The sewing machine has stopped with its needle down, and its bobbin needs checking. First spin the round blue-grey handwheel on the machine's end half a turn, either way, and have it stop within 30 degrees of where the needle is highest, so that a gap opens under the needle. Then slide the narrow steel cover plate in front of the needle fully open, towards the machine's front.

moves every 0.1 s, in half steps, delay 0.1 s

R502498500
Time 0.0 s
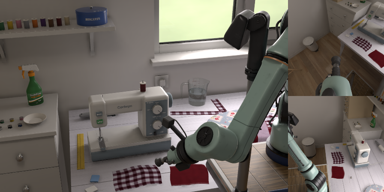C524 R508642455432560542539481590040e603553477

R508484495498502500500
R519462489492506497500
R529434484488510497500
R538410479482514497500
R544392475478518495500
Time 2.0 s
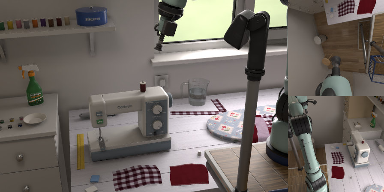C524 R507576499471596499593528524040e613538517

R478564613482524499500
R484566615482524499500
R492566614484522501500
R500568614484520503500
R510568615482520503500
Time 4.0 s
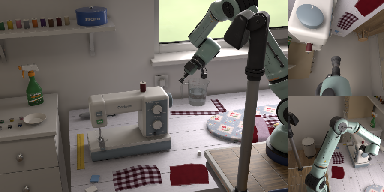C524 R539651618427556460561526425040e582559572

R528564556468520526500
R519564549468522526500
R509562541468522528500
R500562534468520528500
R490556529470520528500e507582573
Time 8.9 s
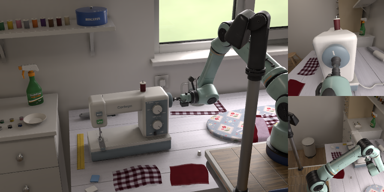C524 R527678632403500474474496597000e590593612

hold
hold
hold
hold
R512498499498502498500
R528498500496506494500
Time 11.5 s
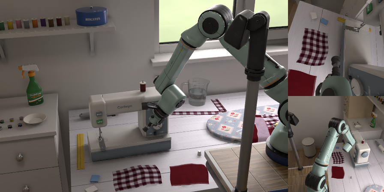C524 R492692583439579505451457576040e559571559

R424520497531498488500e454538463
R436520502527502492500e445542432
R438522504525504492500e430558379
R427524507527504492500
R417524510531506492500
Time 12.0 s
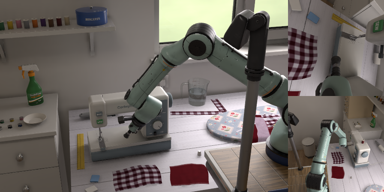C524 R472699585447581525446445564040e541588533

R417524512530506494500
R421522515528508496500
R437520518522508498500
R453516511516506499500
R477510508510504501500
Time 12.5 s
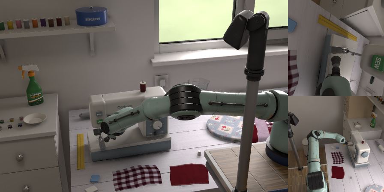C524 R452706588453576545446435553040e531626505

R494504504
R502498502
hold
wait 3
R506496502
hold
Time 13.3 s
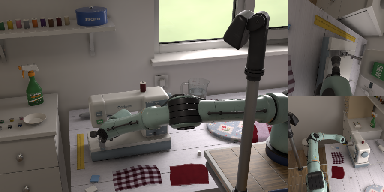C524 R451706589453574547447433552040e531629504

R504498500
hold
hold
R489508511502502500500
R478518525
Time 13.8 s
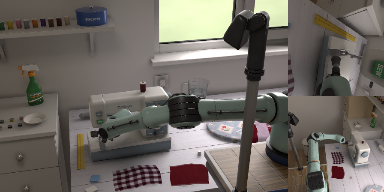C524 R450707590453574548447433552040e531631505

R482528527500502500500
R489530521
R495526512
R502518504
R504508494
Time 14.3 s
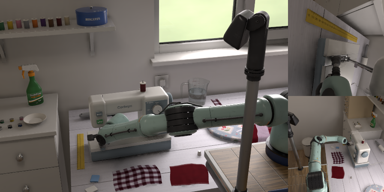C524 R447715595453574548448433553040e529640511

R505504484
R508500476
R510500475
R510502473
R510500473
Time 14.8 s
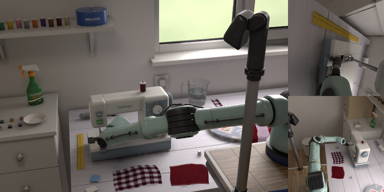C524 R448715590453574548448433553040e530639506

R507500478
R505500482
R505500488
hold
hold
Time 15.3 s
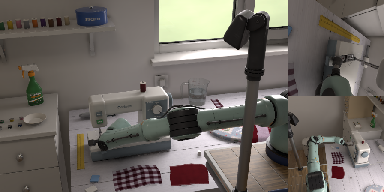C524 R449715587453574548448433553040e531638503

hold
R502490496
R505476492
R515458479
R529446462
R540436447
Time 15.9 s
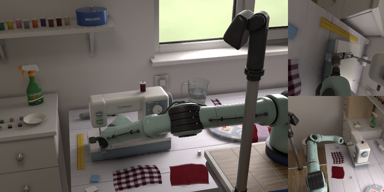C524 R452707582453574548448433553040e533630498

R546434441
R546436439500500500500
R544440445e538450438
R535452458
R524468470
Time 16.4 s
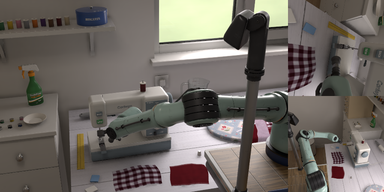C524 R463692567453574548448433553040e542614482

R513484485
hold
hold
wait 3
R500496496
hold
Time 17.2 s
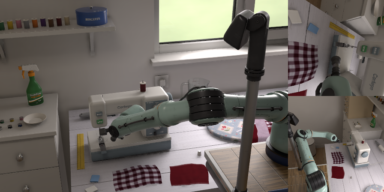C524 R465690565453574548448433553040e544612480

R500498498
hold
hold
hold
hold
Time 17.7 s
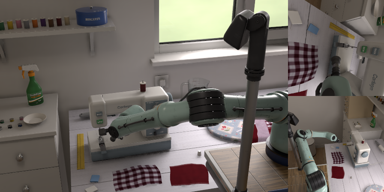C524 R464690565453574548448433553040e544613480

hold
hold
hold
hold
hold
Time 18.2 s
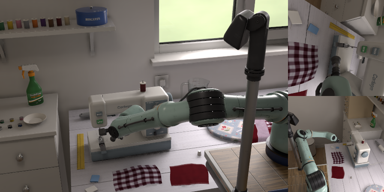C524 R464690565453574548448433553040e544613480

done
